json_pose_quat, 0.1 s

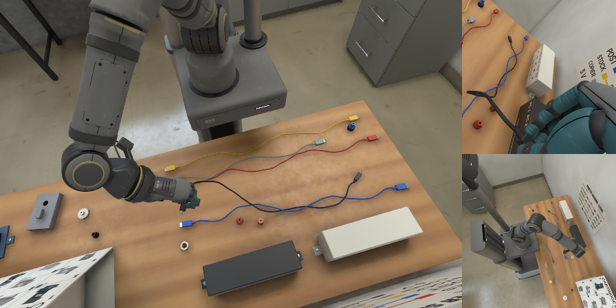R 417 -141 253, 1 0 -100, 32 95 0, 6, tips 13 27 105, 17 47 105, 3 45 105. Base. Camera 625 -51 769, -49 6 -87, 26 96 -8
{"arm": {"position": [0.417, -0.141, 0.253], "rotation": [0.003, 0.161, 0.987, -0.001], "gripper": 0.006, "thumb": [0.013, 0.027, 0.105], "index": [0.017, 0.047, 0.105], "middle": [0.003, 0.045, 0.105]}, "base": [0.000, 0.000, 0.000]}

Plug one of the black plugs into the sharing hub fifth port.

{"arm": {"position": [0.437, -0.132, 0.202], "rotation": [0.001, 0.064, 0.998, 0.001], "gripper": 0.000, "thumb": [0.013, 0.047, 0.098], "index": [0.017, 0.036, 0.100], "middle": [0.004, 0.038, 0.102]}}
